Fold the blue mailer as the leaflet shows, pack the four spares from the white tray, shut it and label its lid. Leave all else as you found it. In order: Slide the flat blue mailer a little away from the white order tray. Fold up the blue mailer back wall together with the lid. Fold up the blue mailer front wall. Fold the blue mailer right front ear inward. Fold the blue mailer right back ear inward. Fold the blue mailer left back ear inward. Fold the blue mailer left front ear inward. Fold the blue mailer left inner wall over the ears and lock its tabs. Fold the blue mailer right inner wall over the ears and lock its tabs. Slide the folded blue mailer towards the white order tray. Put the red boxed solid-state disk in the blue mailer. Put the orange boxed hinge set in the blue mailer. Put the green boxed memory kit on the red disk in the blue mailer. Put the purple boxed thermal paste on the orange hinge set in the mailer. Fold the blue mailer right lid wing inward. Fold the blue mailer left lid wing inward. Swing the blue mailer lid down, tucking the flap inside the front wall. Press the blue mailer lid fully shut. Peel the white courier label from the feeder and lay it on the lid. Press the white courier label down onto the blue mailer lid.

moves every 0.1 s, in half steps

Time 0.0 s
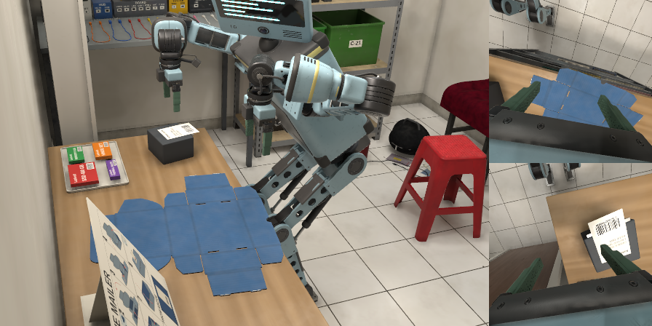C531 R444702675500600500537500407110e440660751 L513692592500600500536500407110e588652588

hold
hold
B500502500
B500505500
B499508500
B499510499
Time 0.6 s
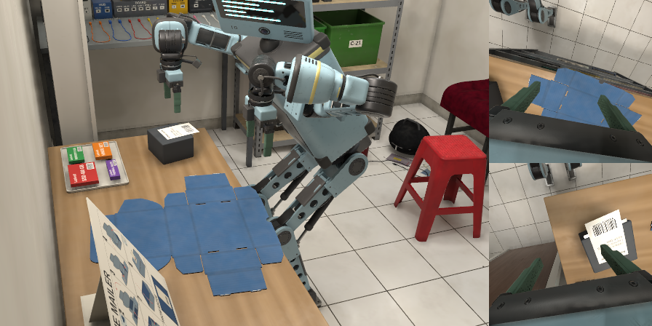C531 R445702672500600500537500407110e441660749 L514692590500600500536500407110e589652586

B499512499
B499515499
B499517500
B499519499
B498521499
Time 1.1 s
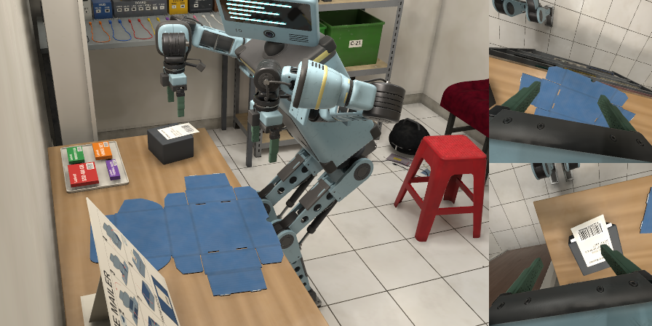C531 R448702665500600500537500407110e445660742 L517692582500600500536500407110e592652578

B498523499
B498525499
B498527499
B498529499
B498531499
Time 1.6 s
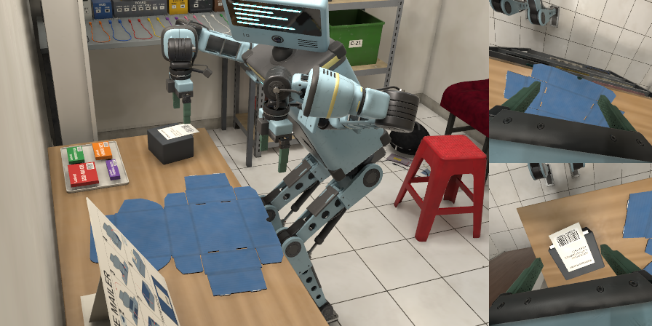C531 R455702652500600500537500407110e451660730 L523692569500600500536500407110e598652566

B498532498
B498533498
B497535498
B497536499
B497537499
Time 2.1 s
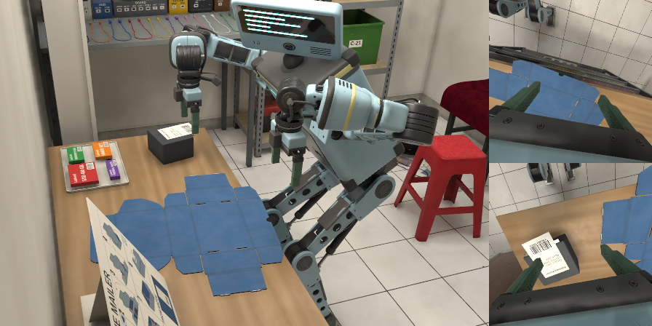C531 R463702636500600500536500407110e459660714 L530692552500600500535500406110e605652549

B497538498
B497539498
B498539498
B498540499
B497540498
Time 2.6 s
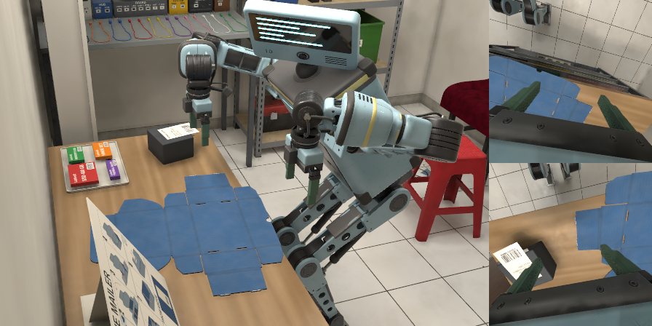C531 R471702617500600500535500406110e468660695 L538692533500600500534500406110e613652529

B497540498
B497540498
B497540499
B497539498
B497539498
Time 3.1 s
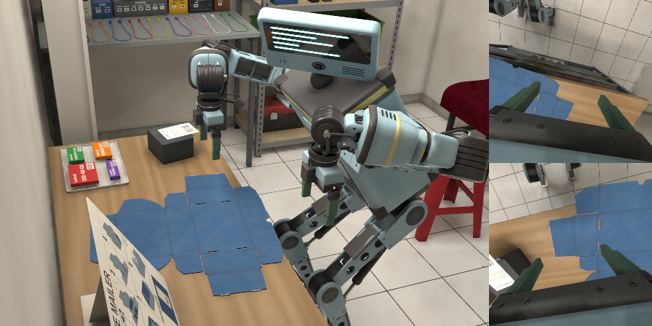C531 R480702598500600500535500406110e478660676 L547692513500600500534500406110e621652509

B497539498
B497538499
B498537499
B498536498
B497535498
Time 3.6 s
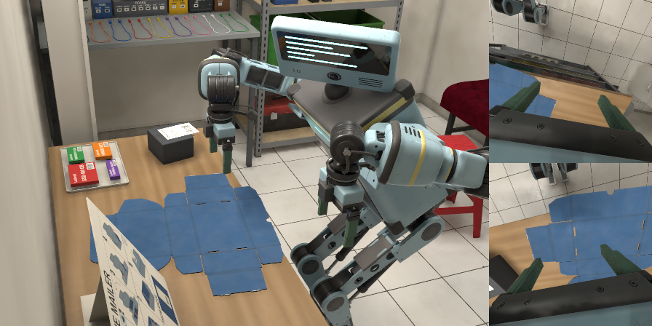C531 R488702580500600500534500406110e486660658 L554692495500600500533500406110e629652490

B497533498
B498532499
B498531499
B498529499
B498527499
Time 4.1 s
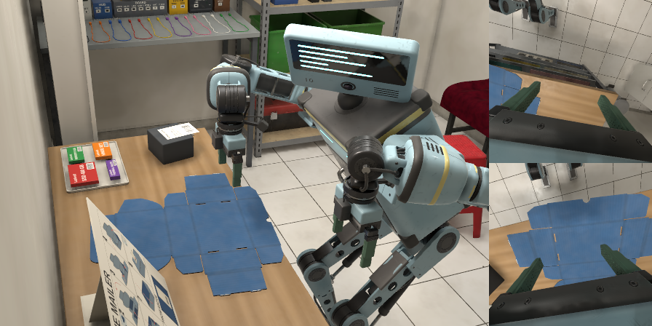C531 R495702565500600500534500406110e494660642 L560692479500600500533500406110e635652474

B498525499
B498523499
B499521499
B499519499
B499517499
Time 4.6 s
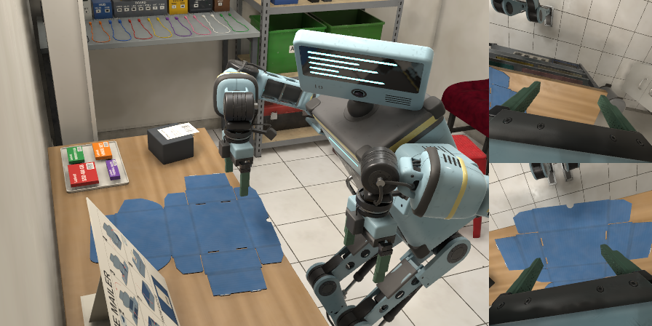C531 R499702554500600500533500406110e499660632 L565692469500600500532500405110e640652463

B499514499
B499512499
B499510500
B499508500
B499505500
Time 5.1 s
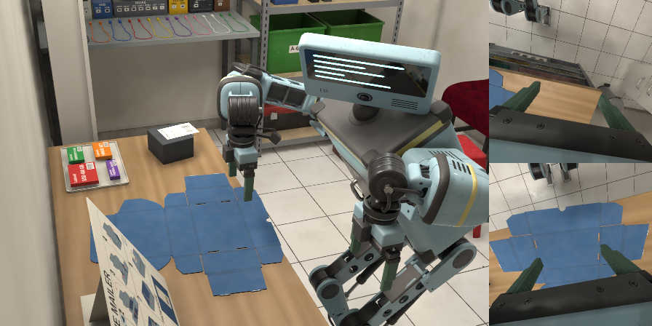C531 R501702549500600500533500406110e501660626 L567692464500600500532500405110e642652457

hold
hold
hold
hold
hold
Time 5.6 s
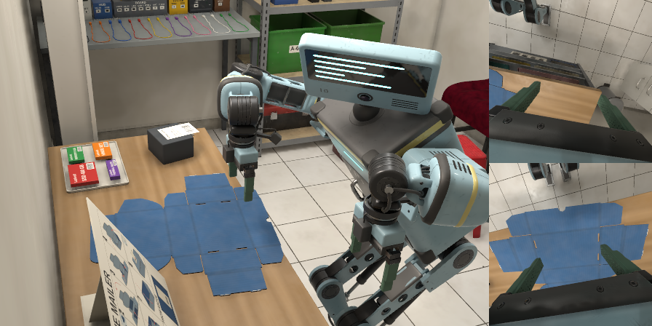C531 R502702550500600500533500406110e502660626 L567692464500600500532500405110e642652456

hold
hold
L501502496501498501500
L502504490503496503500
L502504487506494503500
L502506484508492506500
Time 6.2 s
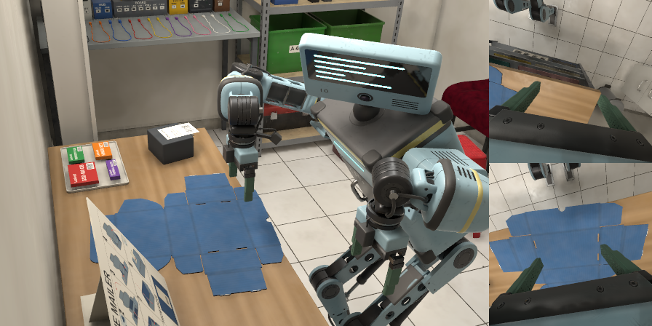C531 R502702550500600500533500406110e502660626 L567693462498600503535504407110e643654455

L502508482510492507500e513526493
L502512479510492507500
L499514479510490507500
L496518476513488507500
L492522477514490509500
